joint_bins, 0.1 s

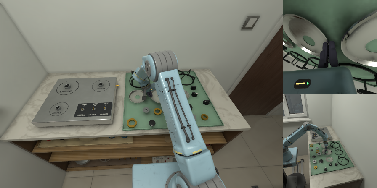R joints -16 52 -1 87 -41 58 19, 623 86 882, -1 -35 -93, 1 93 -35, 3. Torso joints 554. Base. Camera 19 180 1541, 68 -4 -73, -5 -100 0

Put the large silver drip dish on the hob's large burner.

121 130 122 126 123 134 130 1 128 128 128 128
